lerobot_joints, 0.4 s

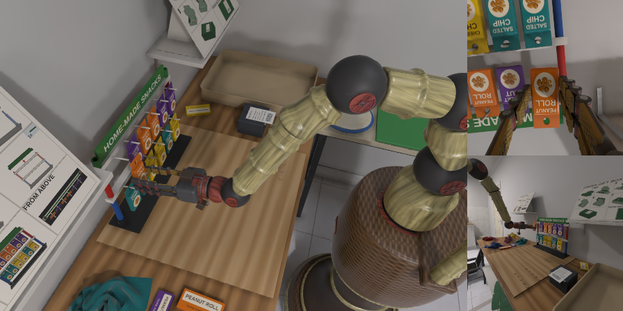R joints -17 17 52 85 20 -57 -5, 795 151 1041, 99 0 -15, 1 100 7, 46. Torso joints 255. Base. Camera 401 652 1832, 16 -63 -76, -96 -28 2
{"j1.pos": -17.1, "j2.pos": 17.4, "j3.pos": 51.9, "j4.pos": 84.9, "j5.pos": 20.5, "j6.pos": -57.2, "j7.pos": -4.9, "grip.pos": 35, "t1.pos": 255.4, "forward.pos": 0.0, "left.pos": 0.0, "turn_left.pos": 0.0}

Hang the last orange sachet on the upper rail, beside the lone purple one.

{"j1.pos": -17.1, "j2.pos": 20.1, "j3.pos": 52.0, "j4.pos": 82.1, "j5.pos": 20.7, "j6.pos": -60.5, "j7.pos": -5.7, "grip.pos": 34, "t1.pos": 255.4, "forward.pos": 0.0, "left.pos": 0.0, "turn_left.pos": 0.0}
